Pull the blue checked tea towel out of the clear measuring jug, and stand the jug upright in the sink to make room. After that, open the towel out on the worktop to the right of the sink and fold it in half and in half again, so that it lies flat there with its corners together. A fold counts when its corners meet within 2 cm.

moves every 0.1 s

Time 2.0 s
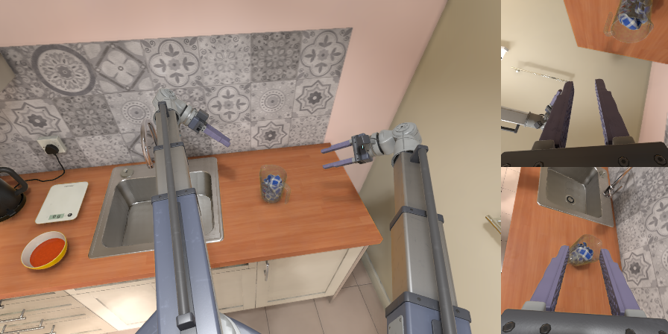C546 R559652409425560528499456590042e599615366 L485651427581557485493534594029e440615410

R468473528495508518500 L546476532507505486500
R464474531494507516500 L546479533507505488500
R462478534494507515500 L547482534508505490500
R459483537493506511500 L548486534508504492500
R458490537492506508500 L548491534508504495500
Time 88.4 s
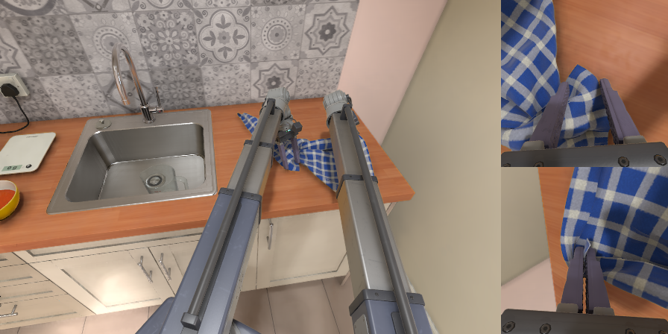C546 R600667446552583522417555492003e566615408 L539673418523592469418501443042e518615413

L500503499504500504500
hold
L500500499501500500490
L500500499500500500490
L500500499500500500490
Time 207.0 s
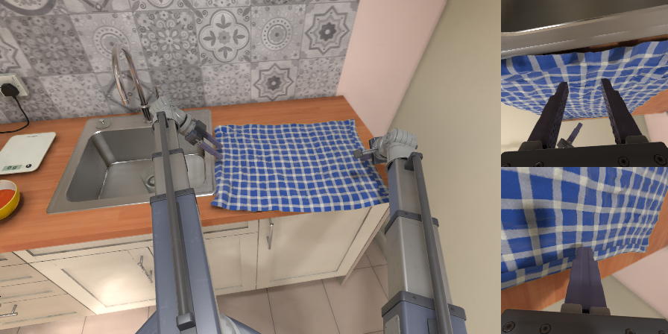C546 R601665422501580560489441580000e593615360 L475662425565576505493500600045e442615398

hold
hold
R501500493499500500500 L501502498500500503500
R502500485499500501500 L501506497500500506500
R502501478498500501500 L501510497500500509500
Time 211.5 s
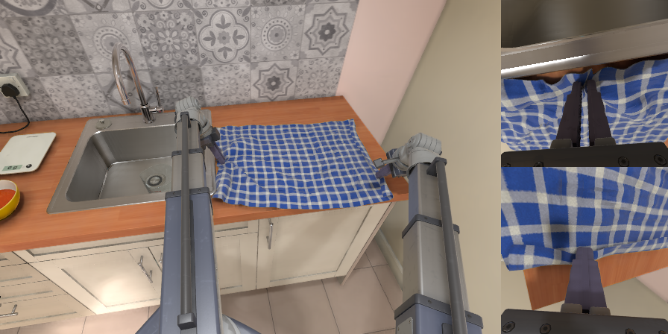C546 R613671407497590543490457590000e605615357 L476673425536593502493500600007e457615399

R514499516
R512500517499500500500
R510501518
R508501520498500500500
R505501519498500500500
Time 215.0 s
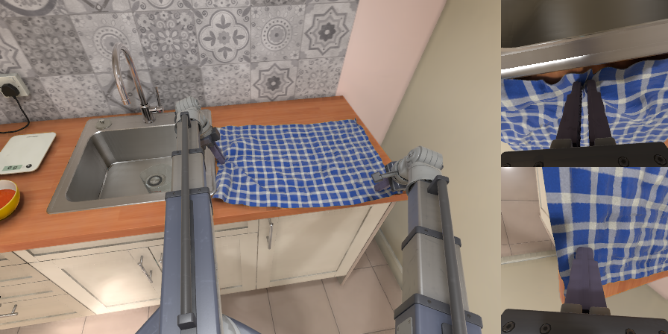C546 R607672392498591541490459591000e599615344 L476673425536593502493500600007e457615399

R520500505
R520500505499500500500
R520500505
R520500505
R520500506
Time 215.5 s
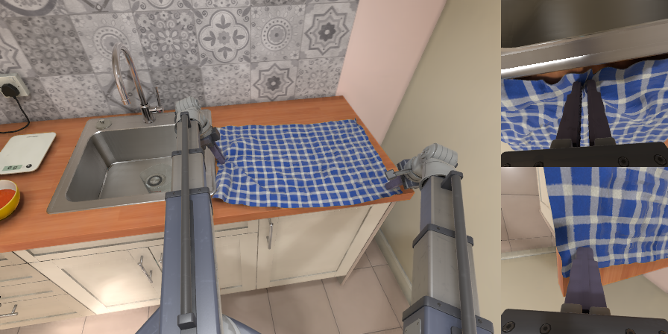C546 R618672394497592540490460591000e608615347 L476673425536593502493500600007e457615399

R520500506
R520500507
R520500507
R518499507
R512496506504500498500
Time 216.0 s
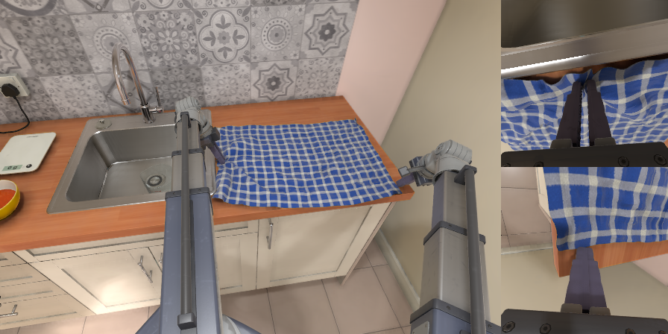C546 R628672397497592540490460591000e617615351 L476673425536593502493500600007e457615399

R507491506509501496500
R503486509513502494500
R502483515514502491540
R497484523511503487540
R493486528507504484540
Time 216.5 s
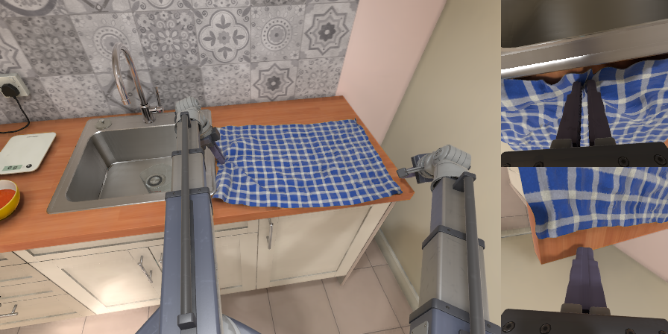C546 R630666402507583556487445583000e612615346 L476673425536593502493500600007e457615399

R491489530503505484540
R491492528500505485537
R491495526497505486500
R491496525494506486500
R491498526492506486500
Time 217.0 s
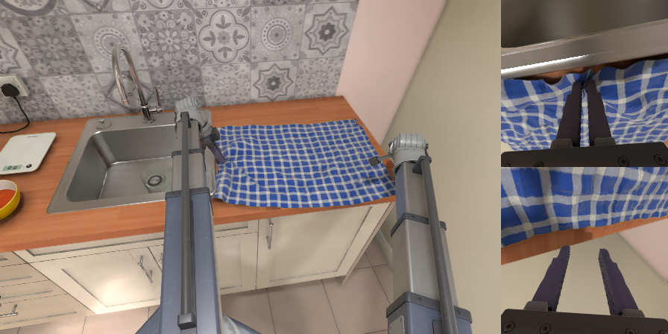C546 R625662416533576555479449583040e595615360 L476673425536593502493500600007e457615399

R490499527489506487500
R490500527487506488500
R489501527485507490500
R489502528484507492500
R489503529483507494500
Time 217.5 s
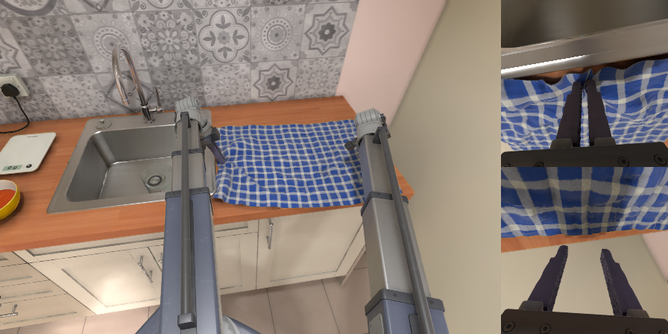C546 R620663431556577531481475595045e580615387 L476673425536593502493500600007e457615399

R490503524485505496500
R492502518489504498500
R496501510494502500500
hold
hold
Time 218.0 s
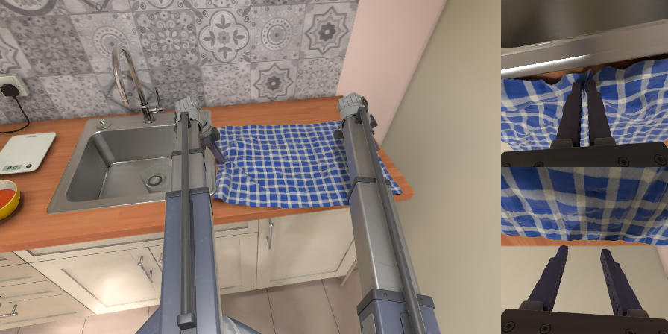C546 R617663438561578515487491599045e575615404 L476673425536593502493500600007e457615399

R500500500
hold
hold
R501501501497496501500
R501504500494493502500
R502509500492490505500
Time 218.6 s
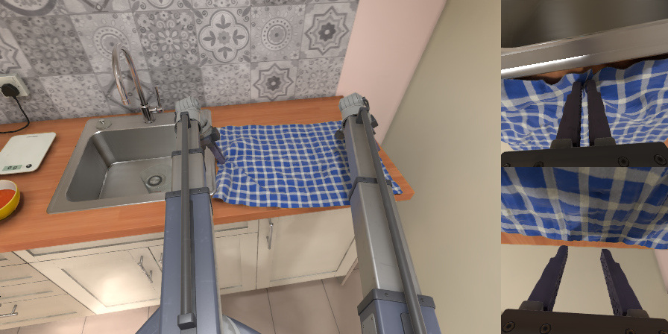C546 R617664438559579515482495598045e576615404 L476673425536593502493500600007e457615399

R502513500491490509500
R502517500493493514500
R500518501495497516500
R500514501496499515500
R499510501497500512500
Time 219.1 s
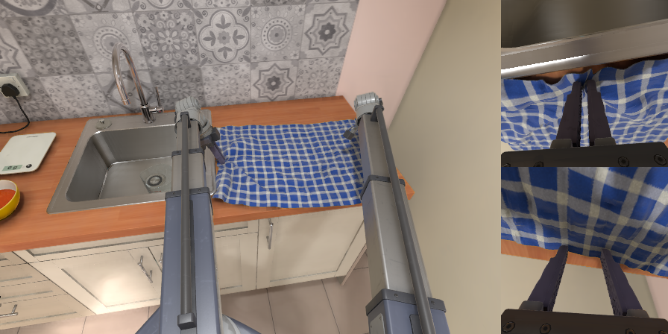C546 R617672438539591511472500596045e588615407 L476673425536593502493500600007e457615399

hold
hold
R500500501500500501490
R500500501500500501490
R500500500500500501490
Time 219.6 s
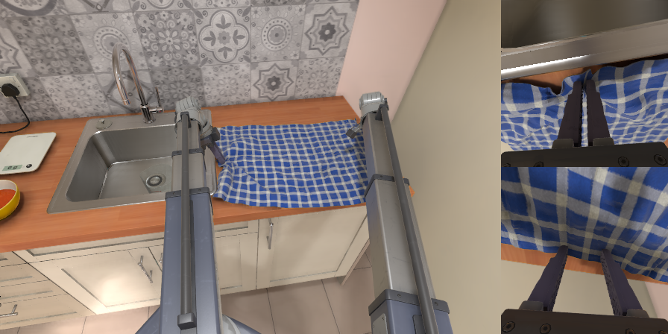C546 R617673438534594510472500596045e591615408 L476673425536593503493500600005e458615399

hold
hold
R500500502500500500490
R500500502500500500490
R500500502500500501490
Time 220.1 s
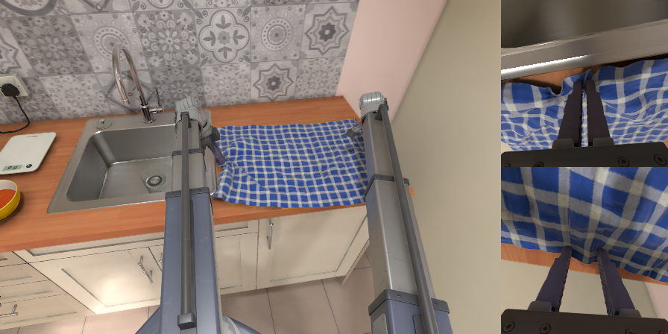C546 R617673438534594509472501596035e591615408 L476673425536593503493500600005e458615399

hold
R500500501500500501490
R500500501500500500490
R500500501501500500491
R500500501501500501491
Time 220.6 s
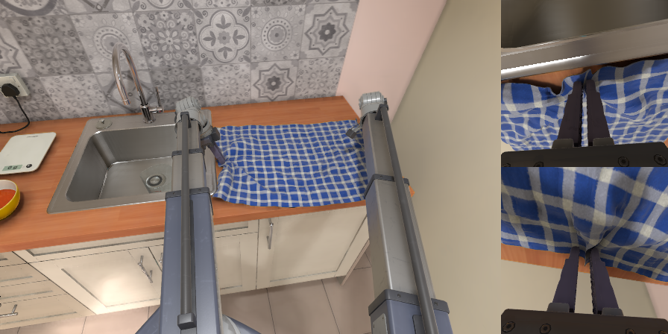C546 R617673438534594510472500596011e591615408 L476673425536593503493500600005e458615399

R501500501500500501494
hold
hold
hold
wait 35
R501497502504500497500 L499497499500499497500
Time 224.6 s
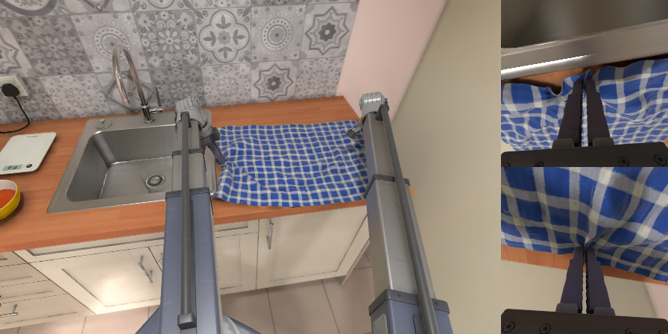C546 R617673438534594510472500596004e591615408 L476673425536593503493500600005e458615399

R502493501508499494500 L500493498500499493500
R502487499513497492500 L500488496500499488490
R503482497516496490500 L501482494501499484500
R503479495518495491500 L502478494501499483500
R503478496518493492500 L502477494501499483500
